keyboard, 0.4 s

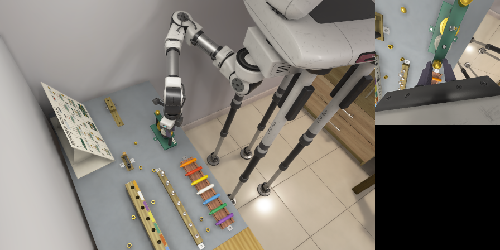R 17 940 645, 0 100 0, 44 0 90, 26. Base. Camera 1056, 8 81 59, 100 -10 0

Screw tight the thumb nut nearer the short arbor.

> q48
